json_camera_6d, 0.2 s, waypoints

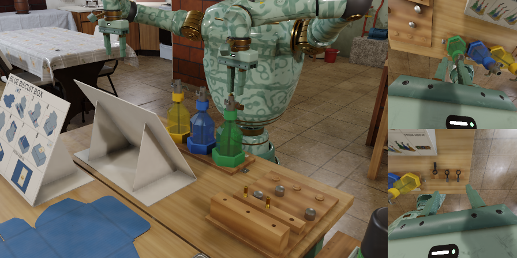R -297 -291 1314, -1 91 41, -85 -22 48, 62. L 124 -117 1029, -2 91 41, -71 -30 63, 25. Base. Camera 590, 1 -91 -42
{"right": {"position": [-0.297, -0.291, 1.314], "rotation": [-0.524, 0.343, -0.780, -0.852, -0.222, 0.475], "gripper": 0.062}, "left": {"position": [0.124, -0.117, 1.029], "rotation": [-0.699, 0.285, -0.656, -0.715, -0.300, 0.632], "gripper": 0.025}, "base": [0.000, 0.000, 0.000]}

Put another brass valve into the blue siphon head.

{"right": {"position": [-0.296, -0.290, 1.313], "rotation": [-0.530, 0.341, -0.776, -0.848, -0.225, 0.480], "gripper": 0.062}, "left": {"position": [0.143, -0.034, 0.968], "rotation": [-0.693, 0.288, -0.661, -0.721, -0.295, 0.627], "gripper": 0.025}, "base": [0.000, 0.000, 0.001]}
